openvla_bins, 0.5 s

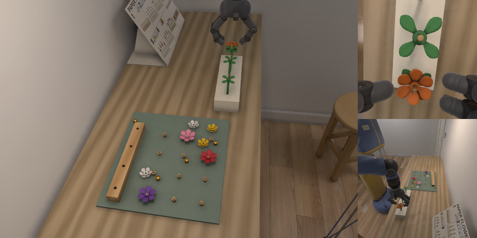R 207 -305 1221, 3 70 71, -99 -8 13, 56, tips 0 -40 165, 15 39 167, -15 39 167. Base. Camera 817, -6 -70 -71

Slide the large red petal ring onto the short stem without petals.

115 140 73 123 82 80 95 128 128 128 128 128 128 128 128 128 128 128 128
